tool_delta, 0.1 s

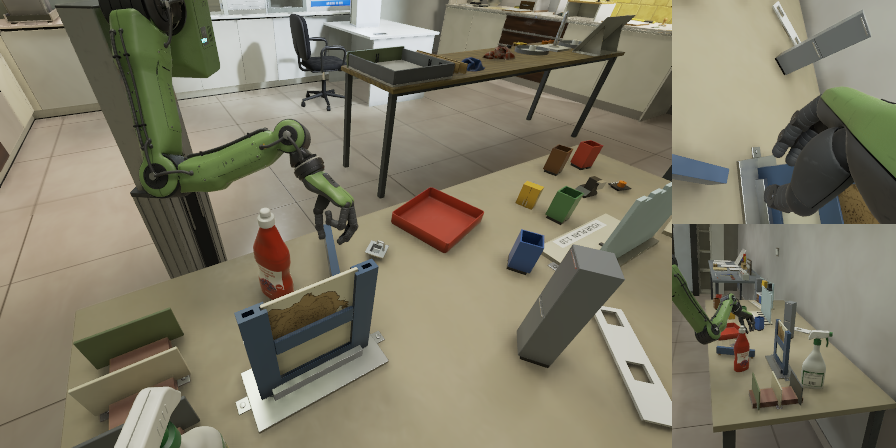R -4 456 526, -11 91 -40, 96 0 -27, 28, tips 15 25 124, 24 68 125, 6 68 125, -10 40 66. Base. Camera 1517, 1 63 78, 100 -1 0

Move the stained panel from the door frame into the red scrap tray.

R449508483506497517501t500500499i500500500m500500500r500500499 B500500500
